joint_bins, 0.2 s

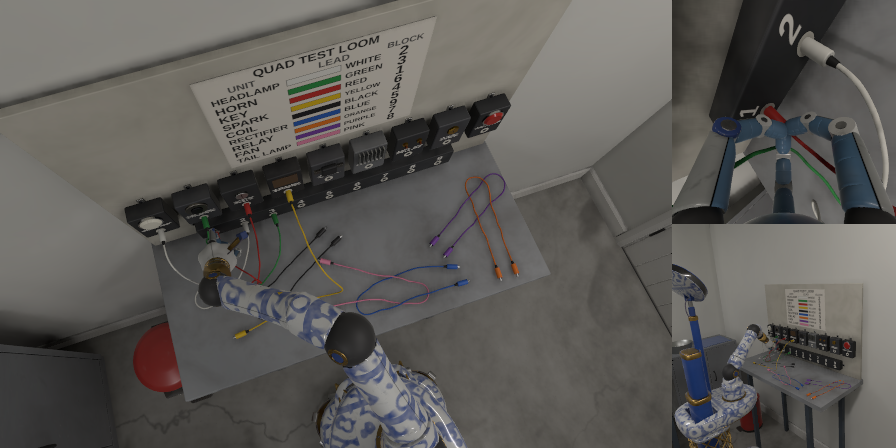R joints -12 47 37 79 -77 46 -99, 678 312 64, 67 1 -75, -75 -1 -67, 0, tips 0 -4 131, 8 5 134, -9 4 135. Torso joints 478. Base. Camera 258 120 1225, 30 -10 -95, -31 -95 0

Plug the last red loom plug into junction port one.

128 126 128 131 127 128 131 32 128 128 128 128 128 128 128 128 128 128 128 128 128
